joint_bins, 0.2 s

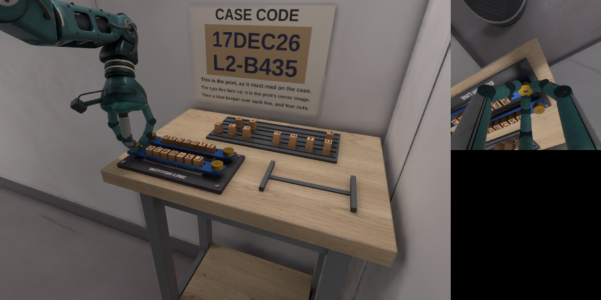R joints -49 41 38 -17 -112 -28, 395 321 53, 2 6 -100, 26 96 6, 20, tips 0 -18 152, 15 9 152, -16 9 152. Torso joints 823. Base. Camera 371 -286 354, 34 80 -50, 92 -40 -1

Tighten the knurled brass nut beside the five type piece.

138 133 118 179 124 213 9 128 128 128 128 128 128 128 128 128 128 128 128 128
